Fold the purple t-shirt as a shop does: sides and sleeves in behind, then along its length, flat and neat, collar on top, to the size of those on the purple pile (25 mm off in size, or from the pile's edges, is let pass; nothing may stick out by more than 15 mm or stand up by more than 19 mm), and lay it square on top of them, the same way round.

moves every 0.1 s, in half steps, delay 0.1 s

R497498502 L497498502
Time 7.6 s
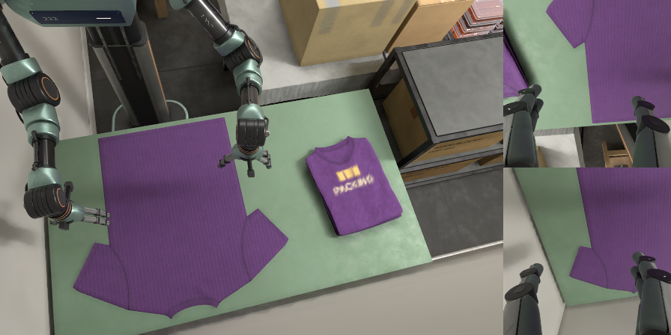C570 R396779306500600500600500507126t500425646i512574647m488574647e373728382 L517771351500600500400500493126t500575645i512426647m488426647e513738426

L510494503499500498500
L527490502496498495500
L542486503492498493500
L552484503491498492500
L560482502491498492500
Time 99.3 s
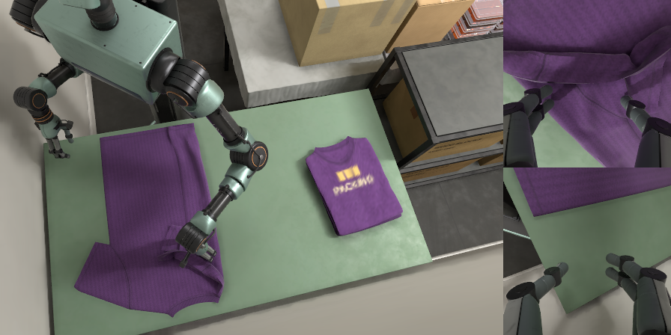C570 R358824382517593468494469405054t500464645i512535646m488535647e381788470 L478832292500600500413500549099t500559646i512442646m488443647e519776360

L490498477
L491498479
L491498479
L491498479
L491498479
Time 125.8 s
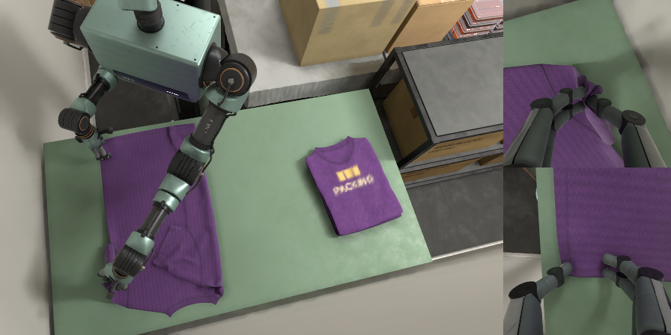C570 R387835386510599500533497406042t500470644i512530646m488530645e406789461 L412821265458588480413467537001t500509644i512490646m488491646e472770348

Rt500504500i500497500m500496500
R502502499t500504500i500497500m500496500
R502502499i500497500m500496500
R503504498t500503500i500497500m500496500
R503502498t500503500i500497500m500496500
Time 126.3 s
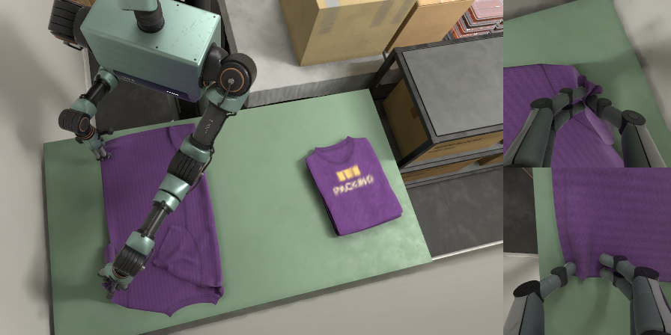C570 R387836385510599500533496406032t500476644i512525646m488525645e407789460 L412822265458588480413467537001t500509644i512490646m488491646e472770348

R503502498t500503500i500497500m500496500
Rt500503500i500497500m500496500
R502502499i500497500
R503502498t500502500i500497500m500497500
Rt500502500m500497500
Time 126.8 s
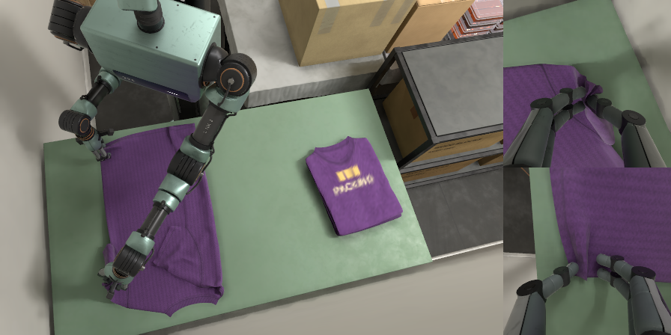C570 R387836385510599500533496406025t500479643i512521646m488522645e408789459 L412821265458588480413467537001t500509644i512490646m488491646e472770348

R502502499t500502500i500498500m500497500
R502502499t500502500i500498500
R503502498t500502500m500498500
R503502498t500502500i500498499m500498500
R503502498m500498500
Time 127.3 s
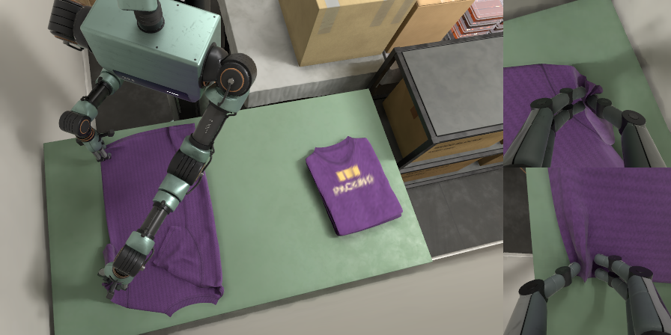C570 R388836384510599500533496406018t500482643i512518645m488518645e409789457 L412821265458588480413467537001t500509644i512490646m488491646e472770348

R503502498i500498500
Rt500501500
R502502499m500499501
Rt500502501i500499500
Ri500499500
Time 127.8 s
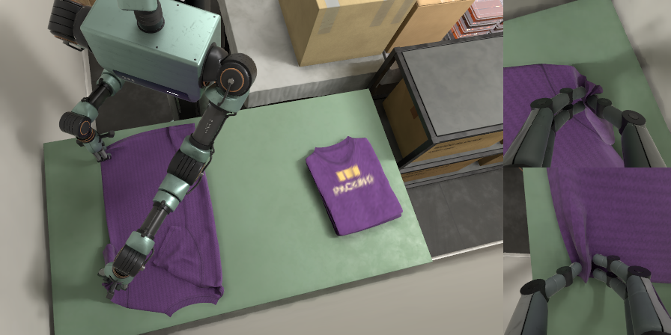C570 R388836383510599500533496406014t500484643i512516645m488515645e410790456 L412821265458588480413467537001t500509644i512490646m488491646e472770348

Ri500498500m500499501
Rt500502500
Ri500497500m500498500
Rt500502500m500498500
Rt500502500m500498500
Ri500498500m500498500
Rt500502500m500498500
Ri500498500m500498500
Rm500498500
Rt500501500i500498499m500498500
